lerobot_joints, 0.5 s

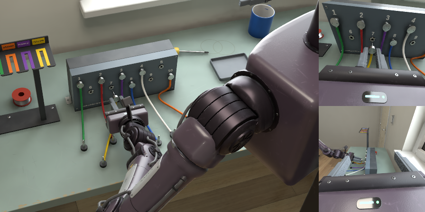R joints -2 75 -4 101 -27 54 -131, 504 -258 334, 33 94 -7, 94 -32 13, 110. L joints 8 44 -59 100 30 -12 -142, 537 127 71, 91 -31 -26, -32 -95 0, 18. Torso joints 787. Camera -322 732 1199, 50 -45 -74, -62 -78 5
{"right_j1.pos": -1.9, "right_j2.pos": 75.4, "right_j3.pos": -4.4, "right_j4.pos": 101.2, "right_j5.pos": -27.1, "right_j6.pos": 53.9, "right_j7.pos": -131.2, "right_grip.pos": 100, "left_j1.pos": 7.9, "left_j2.pos": 43.6, "left_j3.pos": -58.9, "left_j4.pos": 99.5, "left_j5.pos": 30.3, "left_j6.pos": -12.1, "left_j7.pos": -141.5, "left_grip.pos": 17, "t1.pos": 786.6}

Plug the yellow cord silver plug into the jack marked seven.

{"right_j1.pos": -1.9, "right_j2.pos": 75.3, "right_j3.pos": -4.4, "right_j4.pos": 101.2, "right_j5.pos": -27.1, "right_j6.pos": 53.9, "right_j7.pos": -131.2, "right_grip.pos": 100, "left_j1.pos": 9.3, "left_j2.pos": 42.3, "left_j3.pos": -58.7, "left_j4.pos": 98.0, "left_j5.pos": 29.1, "left_j6.pos": -12.4, "left_j7.pos": -141.2, "left_grip.pos": 0, "t1.pos": 786.6}
